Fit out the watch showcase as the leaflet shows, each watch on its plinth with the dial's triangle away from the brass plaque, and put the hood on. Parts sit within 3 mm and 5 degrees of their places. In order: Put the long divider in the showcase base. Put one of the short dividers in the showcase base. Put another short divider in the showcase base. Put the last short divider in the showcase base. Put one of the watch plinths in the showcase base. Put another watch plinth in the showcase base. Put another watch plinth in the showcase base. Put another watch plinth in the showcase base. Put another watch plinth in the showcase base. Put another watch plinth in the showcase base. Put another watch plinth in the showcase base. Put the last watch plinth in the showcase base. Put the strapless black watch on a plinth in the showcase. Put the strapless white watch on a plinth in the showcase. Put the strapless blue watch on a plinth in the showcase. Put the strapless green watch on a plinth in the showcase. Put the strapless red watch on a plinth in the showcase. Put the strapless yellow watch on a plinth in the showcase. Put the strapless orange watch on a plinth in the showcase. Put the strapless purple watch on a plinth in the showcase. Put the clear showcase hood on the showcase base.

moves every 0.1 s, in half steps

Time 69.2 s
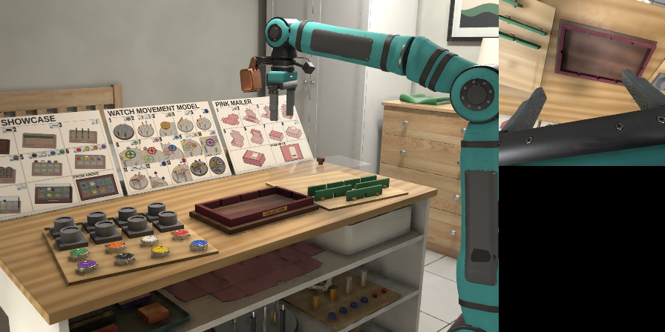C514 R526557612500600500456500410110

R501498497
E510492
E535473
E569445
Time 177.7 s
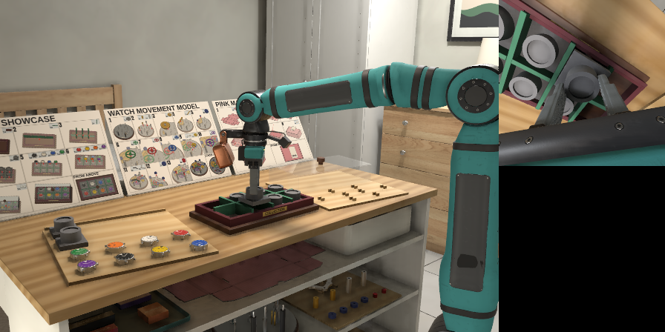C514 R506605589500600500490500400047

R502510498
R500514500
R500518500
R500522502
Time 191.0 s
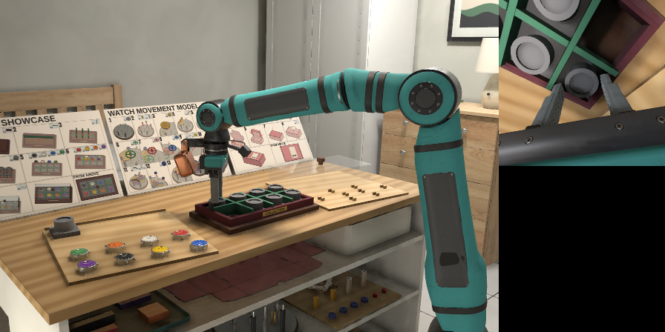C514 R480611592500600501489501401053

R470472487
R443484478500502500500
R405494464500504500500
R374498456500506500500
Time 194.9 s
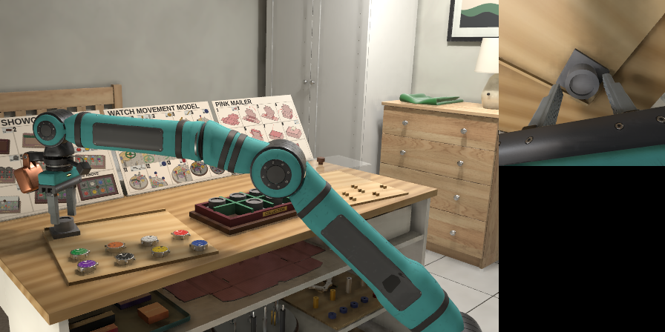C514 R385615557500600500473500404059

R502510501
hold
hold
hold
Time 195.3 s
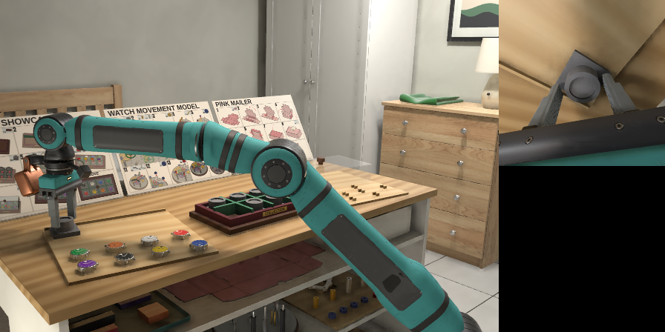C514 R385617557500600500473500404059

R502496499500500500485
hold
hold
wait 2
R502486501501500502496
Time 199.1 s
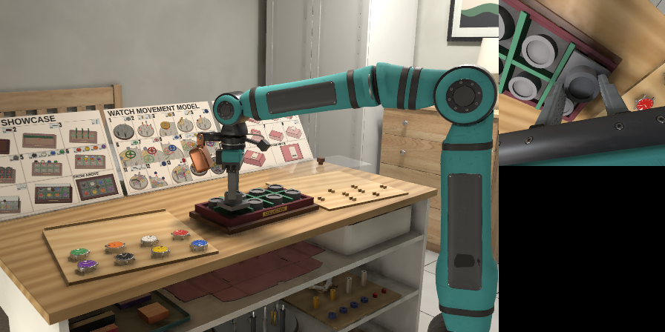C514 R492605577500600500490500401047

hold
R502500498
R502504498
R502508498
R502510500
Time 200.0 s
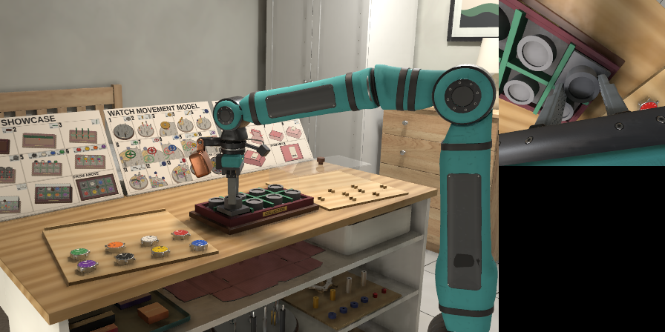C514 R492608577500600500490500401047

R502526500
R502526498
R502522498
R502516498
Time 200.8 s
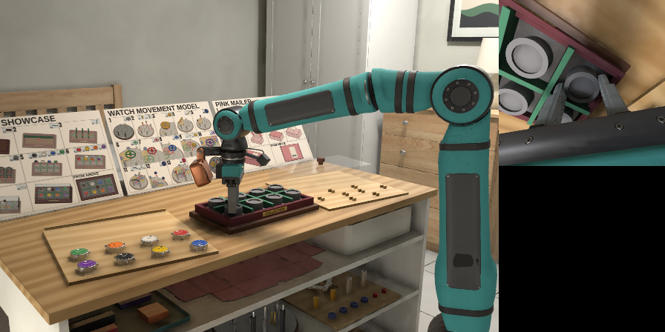C514 R492614577500600500490500401048

R502500500500500500506
hold
hold
R502492500
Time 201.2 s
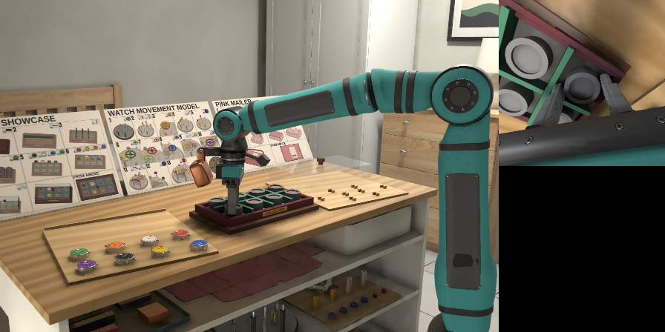C514 R492614577500600500490500401053

R502482498500500502500
R500470498
R498462496
R486464485500504500500
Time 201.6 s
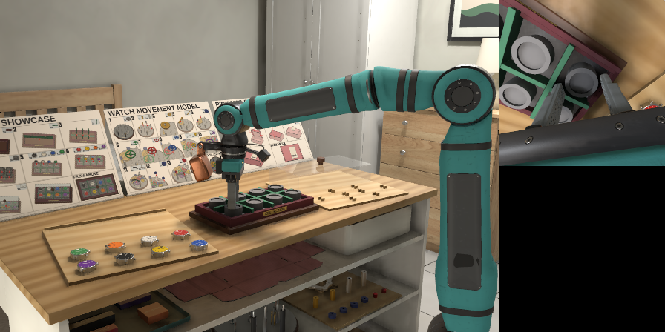C514 R492610577500600500490500401053

R470476465500510500500
R447488439500518500500
R423496413500524500500
R405498393500530500500
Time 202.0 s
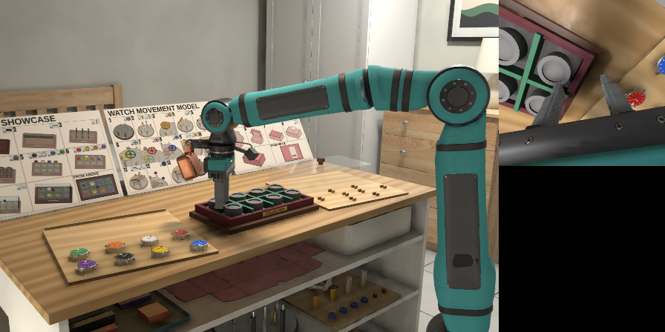C514 R483608567500600500480500402053

R393498382500532500500
R389498376500534500500
R388498374500534500500
R386498373498536501500
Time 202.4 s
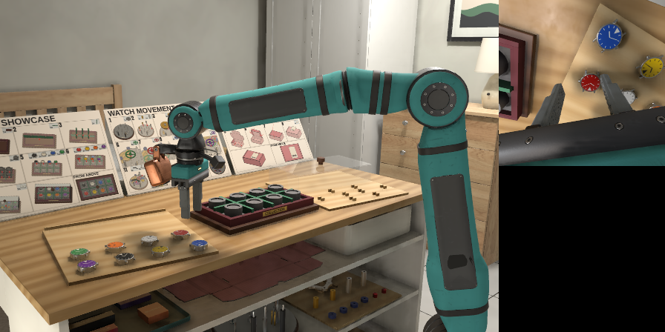C514 R464608547501600501462501408053

R387498374498536501500
R387502375498536501500
R389510375498534501500
R396524384498532501500
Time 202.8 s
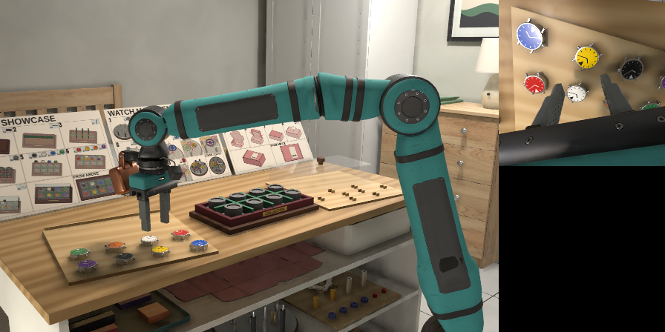C514 R446609527501600501444501417053

R408540398498528501500
R430544422500522503500
R455536449500514503500
R477522472498508501500
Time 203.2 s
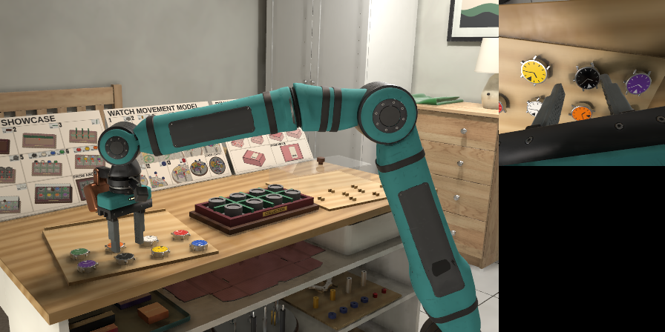C514 R435615515500600501435501424053

hold
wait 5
R503496503
hold
hold
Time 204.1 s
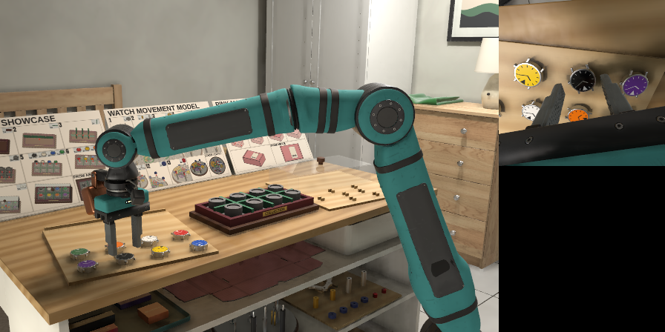C514 R434617514500600500434500425053

hold
R503498503
R503502503501498501500
R503508503
R503518500
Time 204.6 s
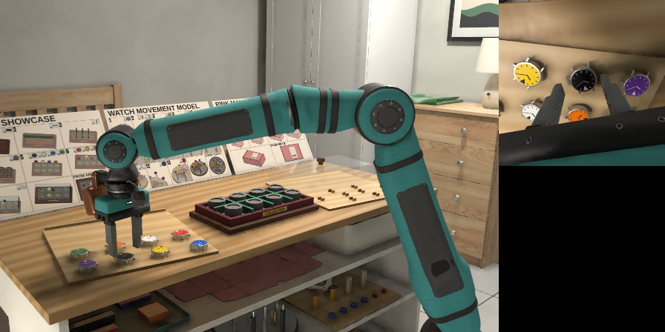C514 R434618514500600500434500424053

R503526500500498500500
R503526500
R501518502
R501508502
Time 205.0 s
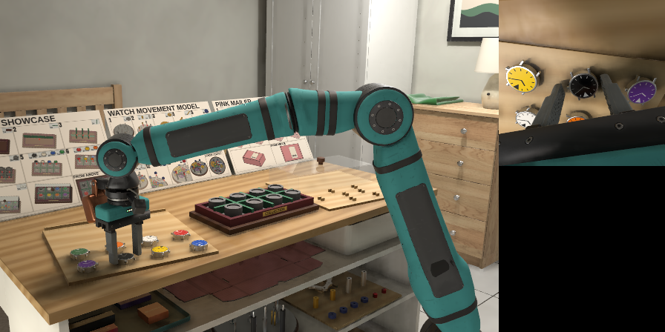C514 R434622514500600500435500424053

hold
hold
hold
R503498500500500500487
hold
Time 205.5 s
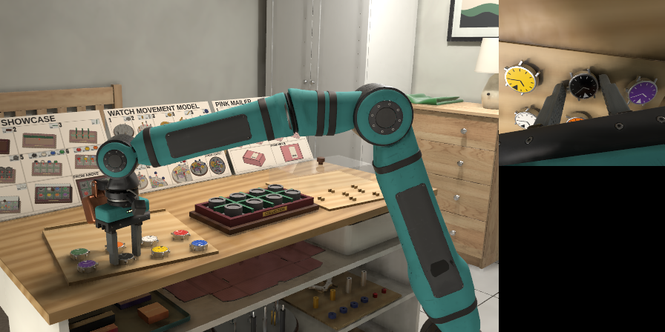C514 R433622514500600500435500424043

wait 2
R503496500
R503486500
R503472500
R504442505
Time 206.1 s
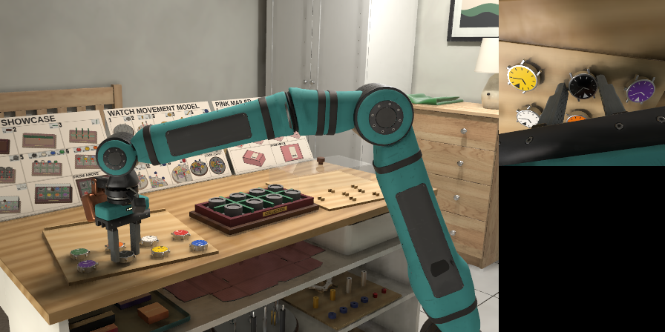C514 R434620514500600500435500424043

R508420509
R518416527500502500500
R532430549500504500500
R551456580500506500500
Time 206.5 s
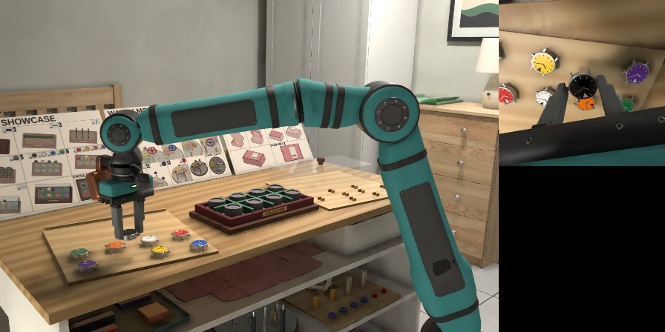C514 R436608519500600500434500425043

R566476607500508500500
R579490628500508500500
R584496637500508500500
R587498640500508500500
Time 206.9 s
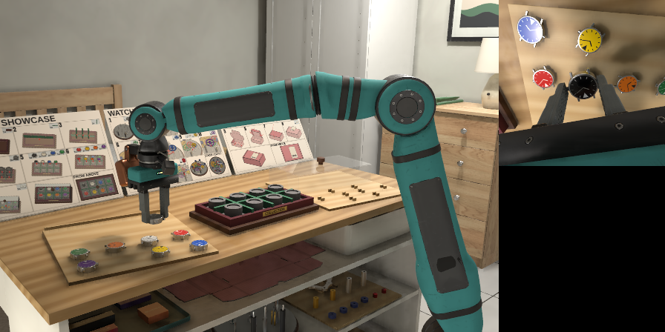C514 R448607539500600500431500428043

R587496641500508500500
R589496643500510500500
R589496643503510500500
R588498645503510500500
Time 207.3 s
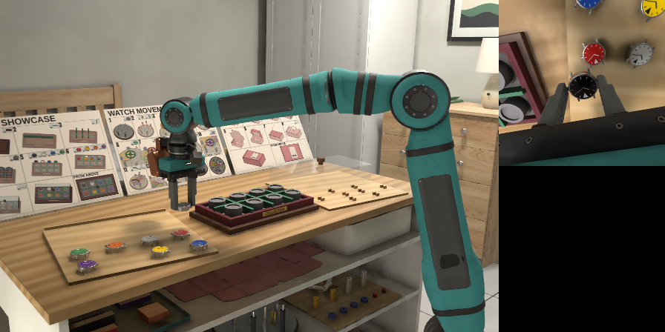C514 R462607562500600500427500432043

R589498642503508500500
R585498638501508499500
R579498627501508499500
R565502605
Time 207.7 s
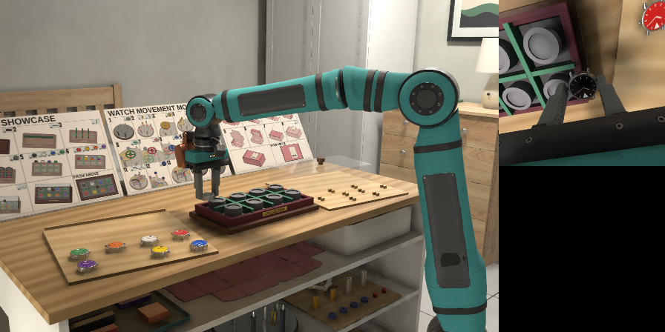C514 R474607582500600500424500435043

R549508579500506500500
R531510547
R516508524
R506504508503500500500
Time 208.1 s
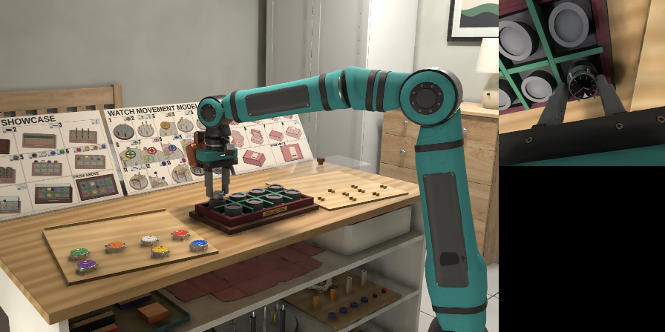C514 R481609592500600499422499437043

hold
hold
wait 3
R500498497
hold
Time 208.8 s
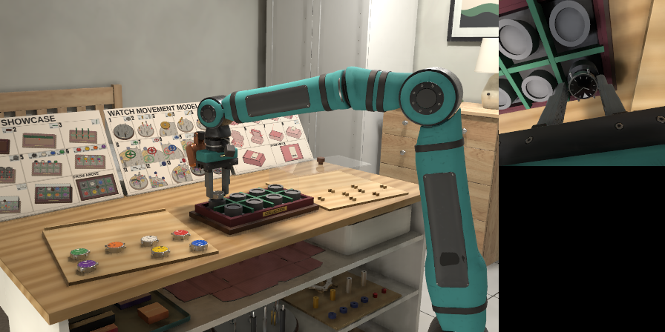C514 R481609592500600500423500437043

hold
hold
hold
R501498498499500502500
R501502498497500503500
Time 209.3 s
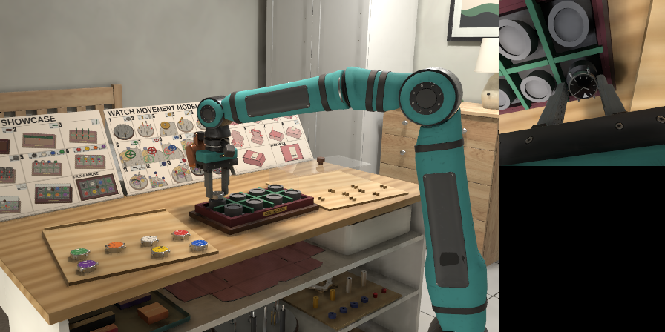C514 R480609592500600500423500437043

R503506500
R503510500
R503510500
R501508498
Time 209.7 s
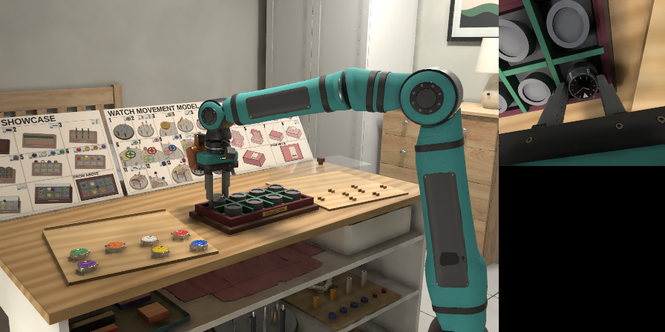C514 R480611592499600499423499437043

R501504498
hold
hold
hold
R503500500500500500511
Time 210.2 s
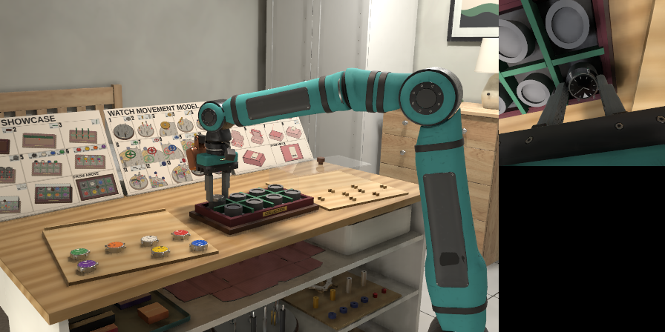C514 R480611592499600499423499437043

hold
hold
R501498498
R501492498
R501484498501500498500
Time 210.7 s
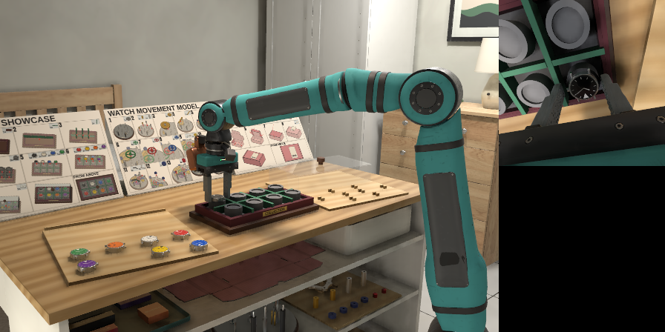C514 R480612592499600499423499437054

R501472498
R500462497
R493464487501506498500
R482474472501512498500
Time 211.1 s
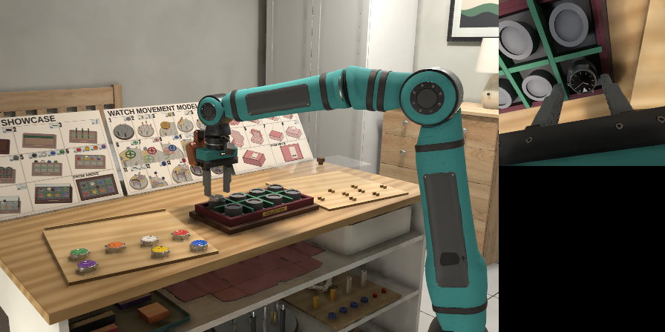C514 R480607592500600500422500437054

R464488446501522498500
R444494419500534500500
R426496397500544500500
R415498382500550500500
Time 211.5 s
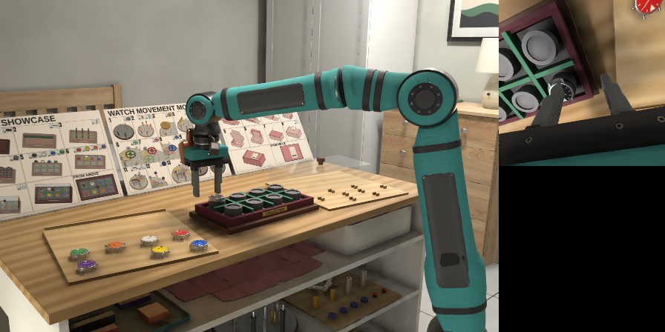C514 R472605581500600500413500451054

R410500374500552500500
R408500371499554502500
R410510371499554502500
R410526373498554501500
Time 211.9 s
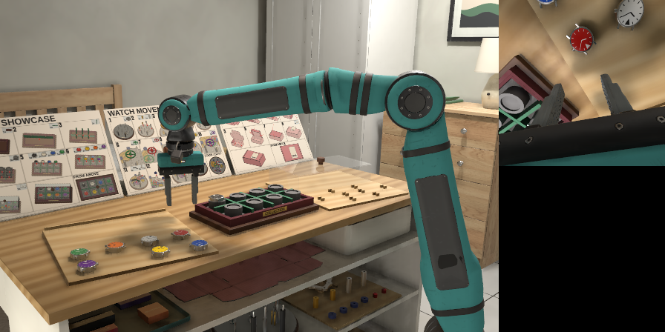C514 R459606563500600501403501475054

R416542384498550502500
R427554399498544500500
R447550425498532500500
R466538452498520500500
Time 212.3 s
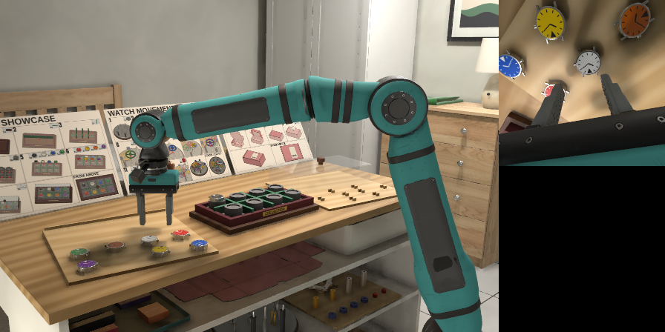C514 R445614543501600500400501505054

R485520475500512502500
R495508490
hold
hold
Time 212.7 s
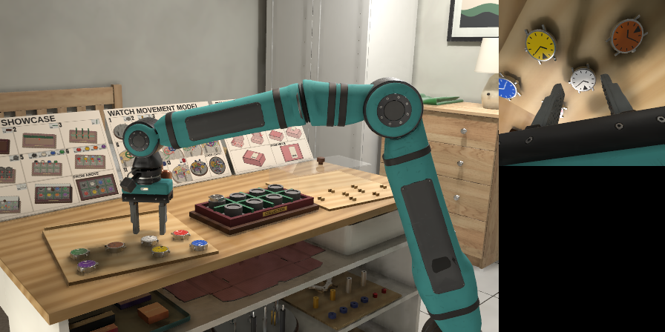C514 R442617540500600501401500510054

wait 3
R502496502
hold
hold
R504498502
hold
R504502502
R502508502498500500500
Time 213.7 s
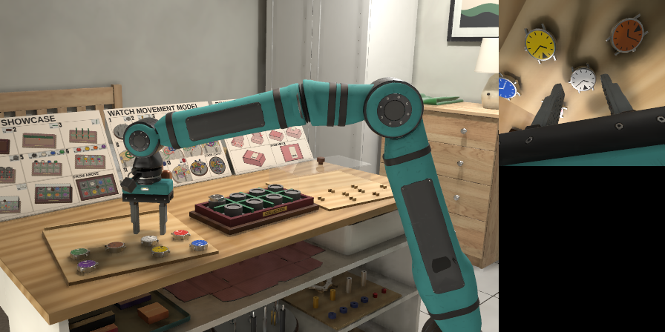C514 R442617540500600500400500510054

R502518502
R502526502
R502524502
R502518500
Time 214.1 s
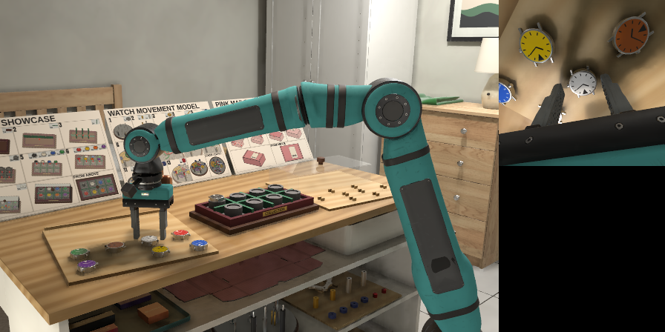C514 R442621540500600500400500510054

hold
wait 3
R502498502500500500486
hold
hold
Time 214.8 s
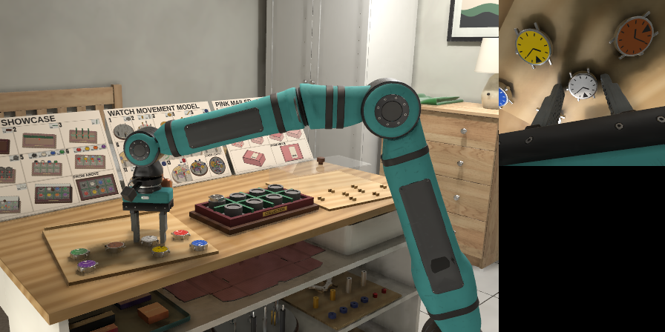C514 R442622540500600500400500510054

hold
hold
hold
R502490500
R502482500
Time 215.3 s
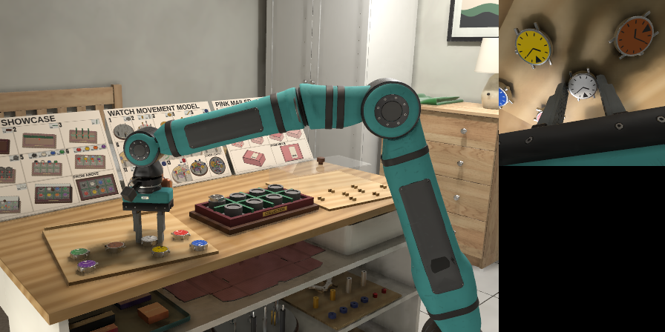C514 R442622540500600500400500510043

R504458502
R506430503500498500500
R514410515500494500500
R527408529500488500500
